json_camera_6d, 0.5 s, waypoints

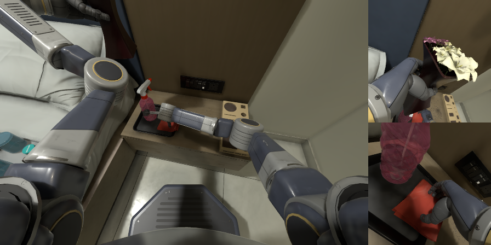R -78 -14 777, 0 58 82, 4 -82 58, 63, tips 15 8 124, 21 86 125, 4 86 125, -13 87 122, -27 89 109. L -236 -338 413, 91 22 36, 3 82 -57, 45, tips 16 -19 124, 21 -79 125, 4 -79 125, -13 -79 122, -28 -79 109. Base. Head 0 54. Camera 651, 0 -58 -82
{"right": {"position": [-0.078, -0.014, 0.777], "rotation": [-0.999, -0.030, 0.022, 0.037, -0.817, 0.575], "gripper": 0.063, "thumb": [0.015, 0.008, 0.124], "index": [0.021, 0.086, 0.125], "middle": [0.004, 0.086, 0.125], "ring": [-0.013, 0.087, 0.122], "little": [-0.027, 0.089, 0.109]}, "left": {"position": [-0.236, -0.338, 0.413], "rotation": [0.423, -0.529, -0.736, 0.026, 0.819, -0.574], "gripper": 0.045, "thumb": [0.016, -0.019, 0.124], "index": [0.021, -0.079, 0.125], "middle": [0.004, -0.079, 0.125], "ring": [-0.013, -0.079, 0.122], "little": [-0.028, -0.079, 0.109]}, "base": [0.000, 0.000, 0.000], "head": [-0.001, 0.950]}

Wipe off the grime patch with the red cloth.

{"right": {"position": [-0.078, -0.012, 0.778], "rotation": [-0.999, -0.030, 0.021, 0.037, -0.817, 0.576], "gripper": 0.054, "thumb": [0.015, 0.013, 0.124], "index": [0.021, 0.081, 0.125], "middle": [0.004, 0.081, 0.125], "ring": [-0.013, 0.082, 0.122], "little": [-0.027, 0.085, 0.109]}, "left": {"position": [-0.236, -0.339, 0.412], "rotation": [0.423, -0.529, -0.736, 0.027, 0.819, -0.573], "gripper": 0.030, "thumb": [0.020, -0.064, 0.105], "index": [0.020, -0.051, 0.119], "middle": [0.004, -0.066, 0.122], "ring": [-0.013, -0.072, 0.121], "little": [-0.027, -0.075, 0.109]}, "base": [0.000, 0.000, 0.000], "head": [-0.002, 0.950]}
